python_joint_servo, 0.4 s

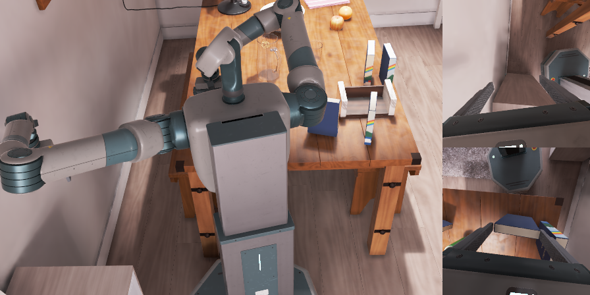R joints 108 12 -107 117 -79 75 -62, 479 -1 940, -2 -8 -100, 29 95 -8, 128. L joints 61 131 -73 122 104 -73 -7, 215 649 992, 1 -1 -100, 1 -100 1, 128. Torso joints 677. Base. Camera -1078 178 2169, 74 -8 -67, -19 -98 -9
right.servo_j([1.885, 0.204, -1.874, 2.050, -1.387, 1.306, -1.078])
right.gripper.move(0.128)
left.servo_j([1.059, 2.283, -1.270, 2.138, 1.822, -1.272, -0.117])
left.gripper.move(0.128)
torso.move(0.677)
base.move(0.000, 0.000, 0.000)

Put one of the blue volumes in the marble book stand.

right.servo_j([1.832, 0.242, -1.896, 2.098, -1.503, 1.235, -1.037])
left.servo_j([1.059, 2.283, -1.270, 2.137, 1.822, -1.272, -0.118])
